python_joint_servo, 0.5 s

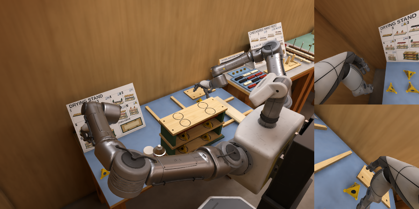R joints 95 80 -115 107 -140 40 -97, 636 -398 83, 16 -11 -98, 98 -7 17, 104, tips 9 -10 133, 26 111 135, 7 113 136, -11 43 73. L joints 117 95 -114 99 -98 63 -123, 598 470 283, 0 -1 -100, -88 -48 0, 39, tips 14 -23 134, 26 -78 135, 7 -79 135, -10 -43 71. Torso joints 592. Base. Camera -141 785 1085, 57 -54 -62, -70 -72 -1
right.servo_j([1.660, 1.394, -2.007, 1.871, -2.436, 0.692, -1.699])
right.gripper.move(0.104)
right.move_thumb(0.009, -0.010, 0.133)
right.move_index(0.026, 0.111, 0.135)
right.move_middle(0.007, 0.113, 0.136)
right.move_ring(-0.011, 0.043, 0.073)
left.servo_j([2.040, 1.657, -1.988, 1.731, -1.717, 1.092, -2.139])
left.gripper.move(0.039)
left.move_thumb(0.014, -0.023, 0.134)
left.move_index(0.026, -0.078, 0.135)
left.move_middle(0.007, -0.079, 0.135)
left.move_ring(-0.010, -0.043, 0.071)
torso.move(0.592)
base.move(0.000, 0.000, 0.000)

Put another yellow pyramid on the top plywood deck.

right.servo_j([1.554, 1.349, -1.967, 1.851, -2.548, 0.699, -1.606])
right.gripper.move(0.078)
right.move_thumb(0.012, 0.007, 0.134)
right.move_index(0.025, 0.100, 0.136)
right.move_middle(0.007, 0.098, 0.136)
right.move_ring(-0.011, 0.044, 0.071)
left.move_middle(0.007, -0.078, 0.135)
